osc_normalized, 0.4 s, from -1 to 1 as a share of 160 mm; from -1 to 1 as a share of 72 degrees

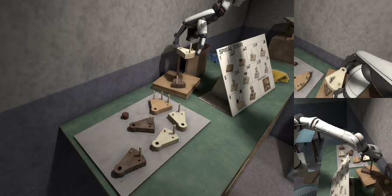R 655 -397 1075, 9 33 -94, 97 -23 2, 91, tips 21 8 177, 34 122 178, 8 119 178, -14 61 79, -31 59 72. Base. Camera 447 425 1349, 38 -73 -56, -89 -46 -1

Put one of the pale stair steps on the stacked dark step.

[-0.005, 0.003, -0.115, 0.000, 0.000, 0.000, -0.12, 0.000, -0.027, 0.006, 0.000, 0.000, 0.000, 0.000, 0.011, 0.005, 0.000, 0.000, 0.000, 0.000, 0.000, 0.000, 0.000, 0.000, 0.000]
